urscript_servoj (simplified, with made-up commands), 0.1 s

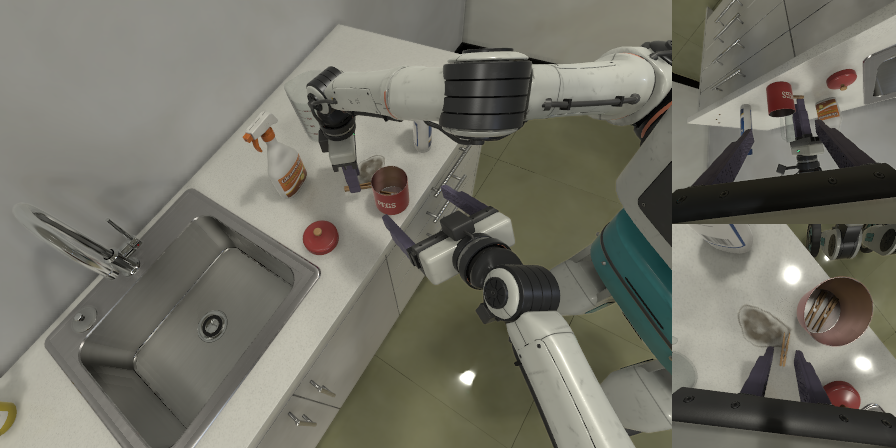R joints 118 -10 125 88 58 65 131, 474 -438 870, 0 0 -100, 23 97 0, 36. L joints 96 10 -95 105 -113 29 -148, 391 -244 988, 15 -85 -50, 99 17 0, 105. Torso joints 290. Camera 501 81 1554, 5 -52 -85, -95 25 -21
right: servoj([2.0548, -0.1737, 2.1887, 1.5327, 1.0187, 1.1272, 2.2912])
right: rq_move(184)
left: servoj([1.6698, 0.1743, -1.6548, 1.8386, -1.9799, 0.4991, -2.5789])
left: rq_move(46)
set_torso([0.290])

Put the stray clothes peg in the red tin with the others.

right: servoj([2.0409, -0.1711, 2.1963, 1.5377, 1.0313, 1.1108, 2.2824])
